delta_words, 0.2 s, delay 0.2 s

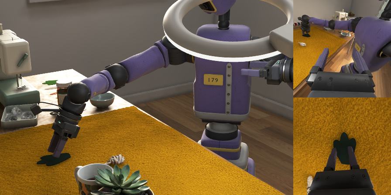R -274 558 1160, -41 87 -26, -54 0 84, 29. L 295 357 1270, -86 7 50, 50 -5 86, 68. Camera 596, -1 33 94, 100 2 0

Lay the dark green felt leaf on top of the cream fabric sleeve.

R left 6 down 7 away 3 L right 0
